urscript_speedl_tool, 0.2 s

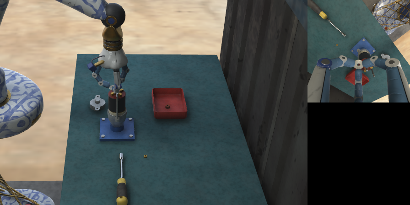R -90 899 1373, 0 100 0, -33 0 94, 19, tips 0 -18 132, 15 9 132, -15 8 132. Base. Camera 1113, 3 57 82, 100 -4 0

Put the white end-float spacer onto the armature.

speedl(in_tool([-0.081, 0.136, -0.003, 0.02, -0.01, -0.76]), a=5)
rq_move(246)
set_thumb([0.000, 0.000, 0.000])
set_index([0.000, 0.000, 0.000])
set_middle([0.000, 0.000, 0.000])
set_base([0.000, 0.000, 0.00])
